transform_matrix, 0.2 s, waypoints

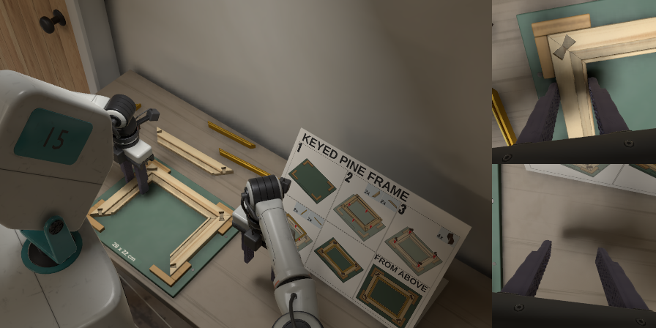R 450 -80 939, 0 0 -100, 32 -95 0, 64. L 333 335 877, 0 -1 -100, 31 -95 1, 42. Base. Camera 56 -652 2071, 35 56 -75, 84 -54 -1
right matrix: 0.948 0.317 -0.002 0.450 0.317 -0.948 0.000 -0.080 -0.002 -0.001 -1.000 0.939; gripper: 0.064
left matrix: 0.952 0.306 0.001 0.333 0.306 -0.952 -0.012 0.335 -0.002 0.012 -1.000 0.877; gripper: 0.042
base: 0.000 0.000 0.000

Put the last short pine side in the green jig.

right matrix: 0.948 0.318 -0.007 0.450 0.318 -0.948 0.010 -0.080 -0.004 -0.012 -1.000 0.939
left matrix: 0.952 0.306 -0.003 0.333 0.306 -0.952 -0.014 0.335 -0.007 0.013 -1.000 0.877; gripper: 0.062
